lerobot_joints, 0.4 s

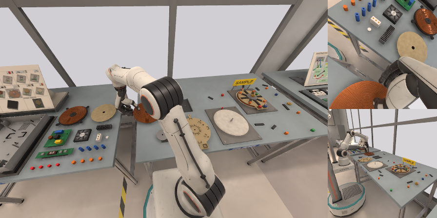R joints -31 34 76 -23 83 -83, 577 285 38, 0 -59 -81, 0 81 -59, 47, tips 21 32 177, 30 100 178, 6 101 178, -18 101 173, -39 104 156. Torso joints 424. Base. Head -8 47. Camera 21 147 630, 68 -10 -73, -14 -99 0
{"j1.pos": -31.3, "j2.pos": 33.5, "j3.pos": 75.7, "j4.pos": -22.9, "j5.pos": 83.2, "j6.pos": -83.1, "grip.pos": 34, "thumb_x.pos": 21.3, "thumb_y.pos": 32.2, "thumb_z.pos": 176.9, "index_x.pos": 29.5, "index_y.pos": 100.3, "index_z.pos": 178.4, "middle_x.pos": 5.5, "middle_y.pos": 100.7, "middle_z.pos": 177.7, "ring_x.pos": -17.6, "ring_y.pos": 101.5, "ring_z.pos": 172.8, "little_x.pos": -38.7, "little_y.pos": 104.3, "little_z.pos": 155.5, "t1.pos": 424.2, "forward.pos": 0.0, "left.pos": 0.0, "turn_left.pos": 0.0, "pan.pos": -8.0, "tilt.pos": 46.9}

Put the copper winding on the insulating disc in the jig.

{"j1.pos": -29.6, "j2.pos": 31.4, "j3.pos": 79.0, "j4.pos": -24.9, "j5.pos": 83.0, "j6.pos": -84.0, "grip.pos": 35, "thumb_x.pos": 21.4, "thumb_y.pos": 32.1, "thumb_z.pos": 177.0, "index_x.pos": 29.5, "index_y.pos": 100.5, "index_z.pos": 178.5, "middle_x.pos": 5.6, "middle_y.pos": 101.0, "middle_z.pos": 178.2, "ring_x.pos": -17.6, "ring_y.pos": 101.5, "ring_z.pos": 172.8, "little_x.pos": -38.8, "little_y.pos": 104.5, "little_z.pos": 155.5, "t1.pos": 424.2, "forward.pos": 0.0, "left.pos": 0.0, "turn_left.pos": 0.0, "pan.pos": -7.9, "tilt.pos": 47.0}
